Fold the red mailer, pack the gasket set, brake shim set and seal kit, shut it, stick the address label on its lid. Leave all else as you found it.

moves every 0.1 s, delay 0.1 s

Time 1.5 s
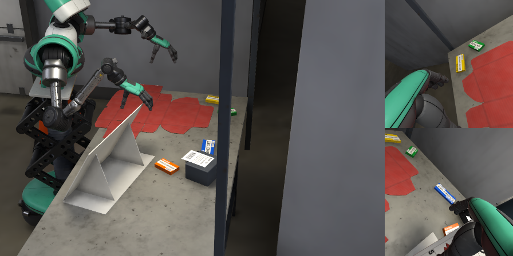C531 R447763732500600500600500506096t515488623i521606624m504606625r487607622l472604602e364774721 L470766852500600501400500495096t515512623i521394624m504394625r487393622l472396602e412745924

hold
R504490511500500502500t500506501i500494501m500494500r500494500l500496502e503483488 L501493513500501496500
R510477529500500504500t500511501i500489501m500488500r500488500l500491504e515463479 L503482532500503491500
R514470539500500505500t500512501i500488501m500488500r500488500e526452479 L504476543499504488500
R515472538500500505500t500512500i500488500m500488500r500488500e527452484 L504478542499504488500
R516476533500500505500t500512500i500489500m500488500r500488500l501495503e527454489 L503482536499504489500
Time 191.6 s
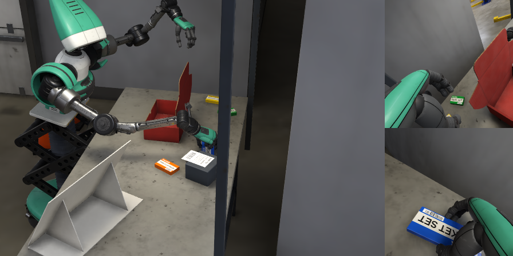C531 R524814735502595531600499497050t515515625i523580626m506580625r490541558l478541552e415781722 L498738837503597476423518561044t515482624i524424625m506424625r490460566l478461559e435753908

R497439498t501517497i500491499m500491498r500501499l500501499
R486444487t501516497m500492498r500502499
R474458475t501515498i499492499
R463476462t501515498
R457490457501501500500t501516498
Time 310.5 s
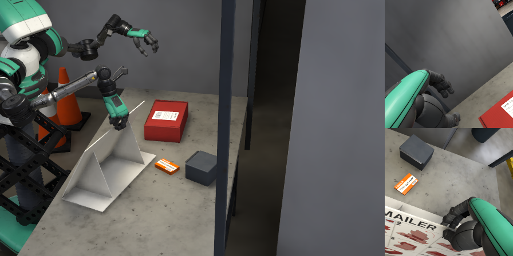C531 R432756680472593522573536442000t514544623i526553624m505557624r490543556l478541551e350726656 L457738814547587484418550529036t515478624i524428625m506428625r490460566l479461560e371761879

hold
R499499500
hold
hold
Rt510525487i496487494m503486492
Rt503509497i498496498m501495498
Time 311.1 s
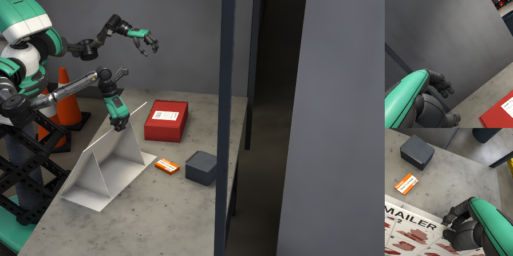C531 R433757679472593522573536442000t514544623i525554624m502557624r490543556l478541551e350727656 L457737814547587484418550529036t515478624i524428625m506428625r490460566l479461560e371761879

Rt500499500i500501500m499500500
Rt499499500m497501500
Rt500498500i500501500m499502500
Rt500498500i500502500
Rt501492500i500506500m500505500r500499501l500499501
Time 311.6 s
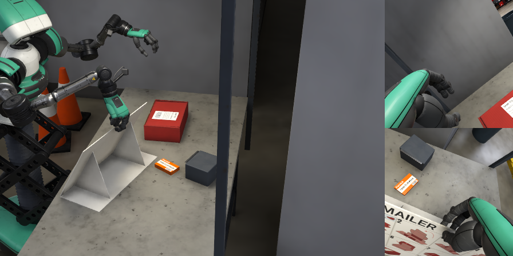C531 R433757679472593522573536442002t514541623i526556625m502560625r490543556l478541551e351727656 L457738814547587484418550529036t515478624i524428625m506428625r490460566l479461560e371761879

Rt501486501i499512500m501512500r500500503l501498503
Rt501487501m502511500r500498506l501498505
Rt500491501m503506500r500499503
Rm503500500r500497504
Rt500498500m502498500r500498503l500500502
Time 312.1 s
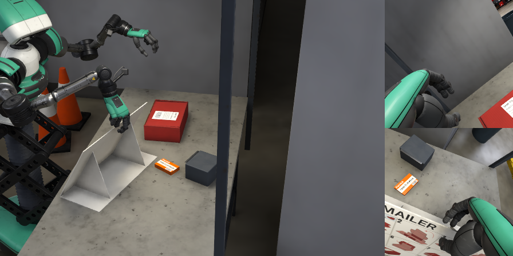C531 R433756679472593522573536442029t515526624i525568625m505571625r490541561l479539556e351727657 L457738814547587484418550529036t515478624i524428625m506428625r490460566l479461560e371761879

Ri499501501r500499503
Rr500500502l500500502
Rr500500502l500500502
Rr500500502
Rr500501501
hold
R502495499500499500500t500494500i500505499m500505500
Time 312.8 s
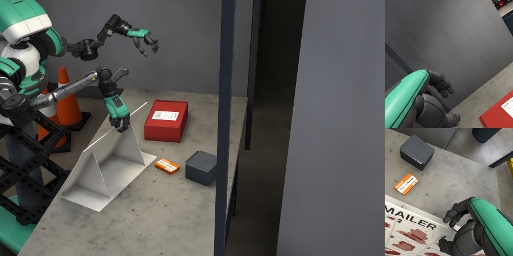C531 R433756679472593522573536442029t515525624i524570626m506569625r490540566l478539559e351727657 L457737814547587484418550529036t515478624i524428625m506428625r490460566l479461560e371761879

R507487497500498500500t500489500i500510499m500510500
R510479496499497499500i500509500
R511475497499496498500
R501472501498495496500e499486501
R485471507496493493500e487489492
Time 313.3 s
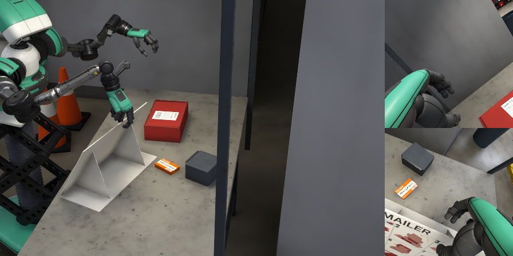C531 R437748678472594520576534445050t514515624i524579625m506579625r490540566l478539559e354724659 L457738814547587484418550529036t515478624i524428625m506428625r490460566l479461560e371761879

R470469512494492491500
R463469515493492490500
R469476513495493492500
R484488507
hold
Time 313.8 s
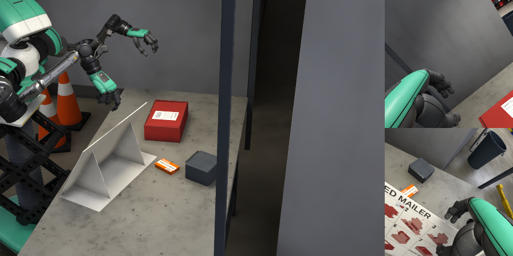C531 R423735683485599508587517453050t514514624i524580625m506579625r490540566l478539559e344720653 L457737814547587484418550529036t515478624i524428625m506428625r490460566l479461560e371761879

R501500500500500500500
hold
hold
hold
hold
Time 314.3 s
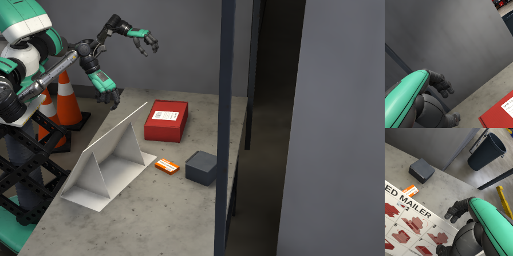C531 R423735683485599508587517453050t514514624i524580625m506579625r490540566l478539559e343720653 L457737814547587484418550529036t515478624i524428625m506428625r490460566l479461560e371761879

hold
hold
hold
hold
hold
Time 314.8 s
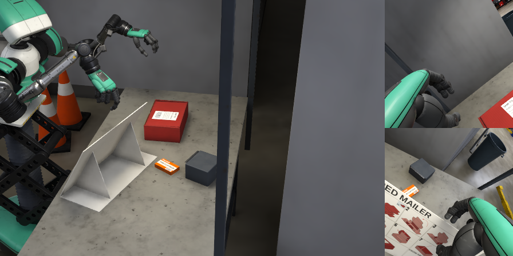C531 R424735683485599508587517453050t514514624i524580625m506579625r490540566l478539559e343720653 L457737814547587484418550529036t515478624i524428625m506428625r490460566l479461560e371761879

hold
hold
hold
hold
hold
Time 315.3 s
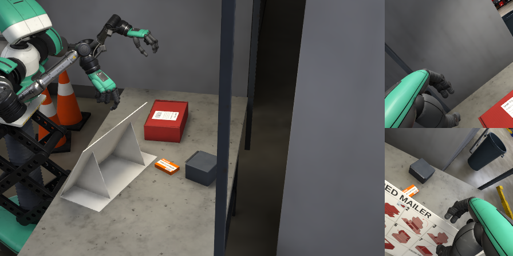C531 R424735683485599508587517453050t514514624i524580625m506579625r490540566l478539559e343720653 L457737814547587484418550529036t515478624i524428625m506428625r490460566l479461560e371761879

done
